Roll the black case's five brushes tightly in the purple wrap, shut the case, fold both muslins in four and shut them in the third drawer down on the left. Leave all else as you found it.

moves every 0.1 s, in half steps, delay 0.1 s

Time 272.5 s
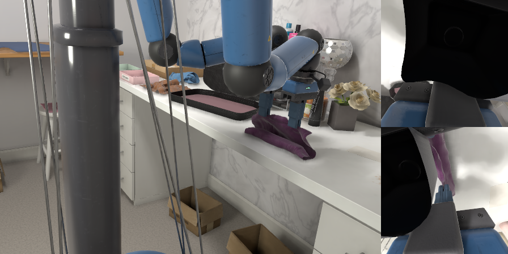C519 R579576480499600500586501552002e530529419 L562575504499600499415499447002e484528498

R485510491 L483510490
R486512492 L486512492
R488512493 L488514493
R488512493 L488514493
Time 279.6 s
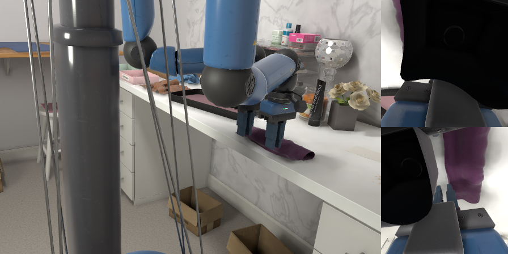C519 R563588470500600500585500553014e519531404 L547589495501600500415501448014e466531496

R514490511 L515490509
R513490510 L514490508
R514490508 L514490508
R514490508499502502500 L514490508
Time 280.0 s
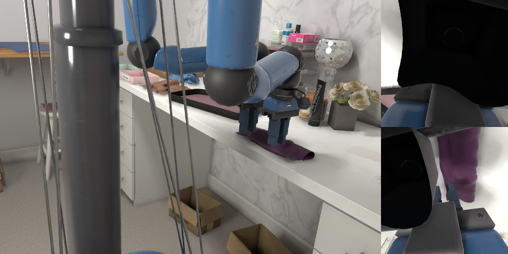C519 R566586472500600500585500553028e521531407 L550586496501600500415500448031e469530497

R513490510 L513490510501500503500
R513490510 L514492511
R514494508 L515496509
R515500509 L515498509
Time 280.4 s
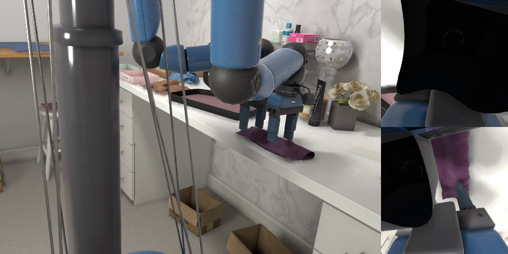C519 R569584474500600500586501552054e523530410 L553584498499600500415500448054e473530497

R515502509 L517500510
R515500509 L517502510
R515500509 L515502509
R515500509 L515500509
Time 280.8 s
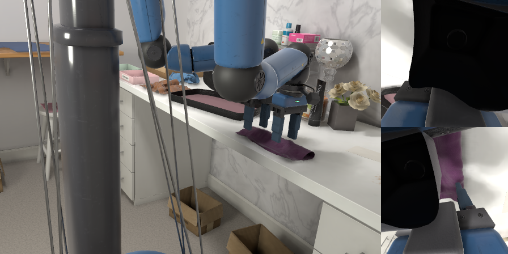C519 R573584476499600500586501552054e525530413 L557585501499600500415500448054e477530497

R515502509 L517500510
R517502510 L517502510
R515500509 L515500509
R515500509 L515500509
